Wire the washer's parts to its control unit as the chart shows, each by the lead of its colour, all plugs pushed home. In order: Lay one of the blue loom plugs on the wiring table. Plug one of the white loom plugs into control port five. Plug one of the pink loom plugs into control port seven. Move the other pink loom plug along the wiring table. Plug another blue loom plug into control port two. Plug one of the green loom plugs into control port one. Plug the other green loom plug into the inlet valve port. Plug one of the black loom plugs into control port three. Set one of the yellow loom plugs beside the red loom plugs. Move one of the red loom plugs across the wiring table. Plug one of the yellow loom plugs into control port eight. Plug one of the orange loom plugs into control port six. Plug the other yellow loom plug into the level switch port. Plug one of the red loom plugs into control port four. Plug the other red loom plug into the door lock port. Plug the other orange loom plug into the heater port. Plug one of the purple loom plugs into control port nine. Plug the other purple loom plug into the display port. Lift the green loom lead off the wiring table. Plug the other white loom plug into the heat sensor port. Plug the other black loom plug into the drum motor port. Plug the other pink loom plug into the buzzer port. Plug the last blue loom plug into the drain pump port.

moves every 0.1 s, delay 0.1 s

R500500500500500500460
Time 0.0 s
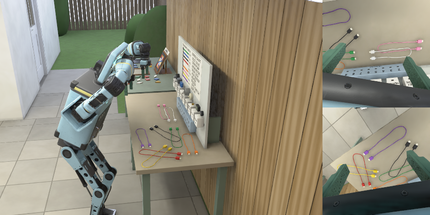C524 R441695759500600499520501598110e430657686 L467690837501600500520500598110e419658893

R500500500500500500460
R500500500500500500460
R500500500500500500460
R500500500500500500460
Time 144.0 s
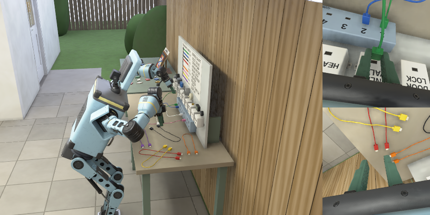C524 R498727701520598497517500599030e459706639 L527743885551586507486500599019e427705905

L508500501e506495496
L508499501
L510501502
L512500503
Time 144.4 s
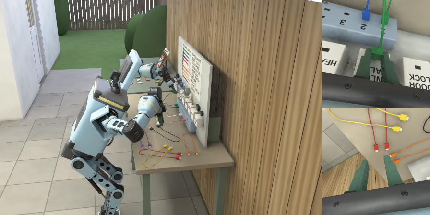C524 R498727701520598497517500599030e459706639 L530743886550586507486500599019e430703904

L514500503
L515500503501500498500
L507500501
L502500501
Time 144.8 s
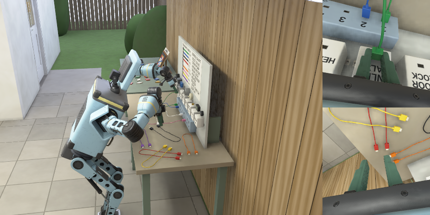C524 R498727700521598497517500599030e459706639 L532743886549587507486500599019e432703903

L501500500
L501500500
hold
hold
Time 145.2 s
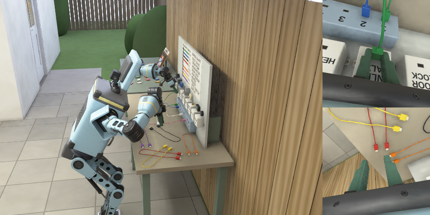C524 R498727701520598497517500599030e459706639 L532743886550586508486500599019e431703903

L500500500500500500500
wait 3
L500500500500500500511
hold
hold
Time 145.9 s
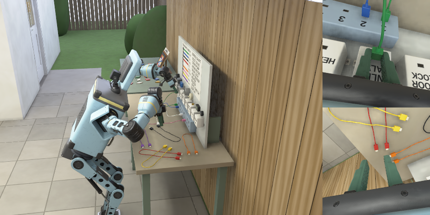C524 R498727701520598497517500599030e459706639 L532743886551586508486500599030e431703903

hold
hold
L496495496500498500500
L490489491500495500500
L484491480500487500500
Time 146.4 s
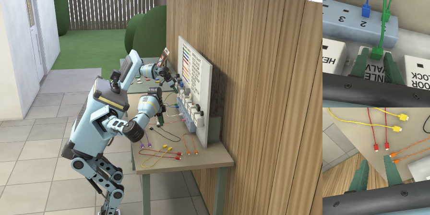C524 R498727701520598497517500599030e459706639 L531741885550586509483500599030e430702903

L481499467500478500500
L482507459500472500500
L483513457500469500500e524483480
L483516455500468500500
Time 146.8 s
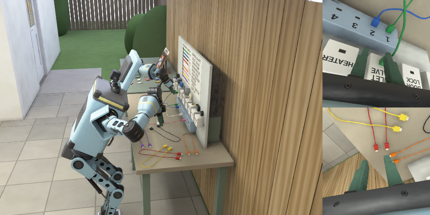C524 R498727701520598497517500599030e459706639 L523742871545586525451500587030e435697898

L482516455500468500500
L482516454500469500500
L482517453500469500500
L482517454499469500500e535494459
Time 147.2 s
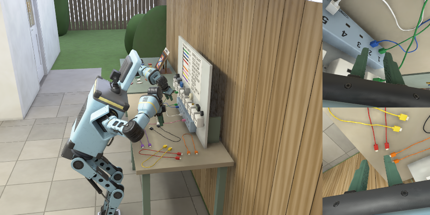C524 R498727701520598497517500599030e459706639 L515749851529586543417500556030e451692883

L482516454499469500500e532496457
L481516454500469500500
L481517452500469500500
L481516452500468499500
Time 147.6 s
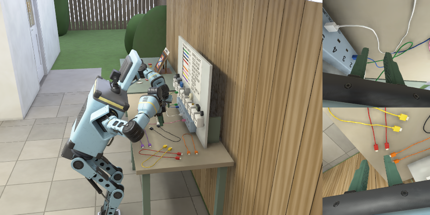C524 R498727701520598497517500599030e459706639 L506757831506586550401500513030e464693864

L481517451500468499500e520506457
L483516455499471500500e514500458
L485515459499474500500e510502466
L489512468499480499500e508506476
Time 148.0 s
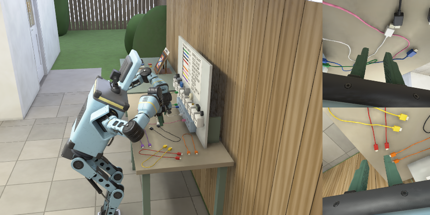C524 R498727700520598497517500599030e459706639 L498764810484586548405500467030e471694847

L492510479500486499500
L495506489500492500500
hold
hold
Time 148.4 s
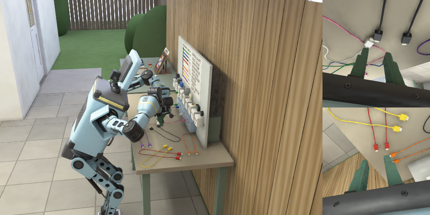C524 R498727701520598497517500599030e459706639 L495767802475586544413500451030e473697842

hold
L499510504500499500500
L497520507500498500500
L496528510500498500500
